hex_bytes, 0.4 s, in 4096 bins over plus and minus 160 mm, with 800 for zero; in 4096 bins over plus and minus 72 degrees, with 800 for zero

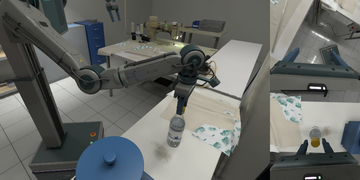R 192 376 453, 3 100 -2, -55 1 -83, 50. L -144 166 1264, 28 95 -15, -30 -6 -95, 110. Camera 594, 1 55 84, 100 -1 0

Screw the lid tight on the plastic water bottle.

7FA7F77FA8027FB8018C67F57FE7FA8008007FF000
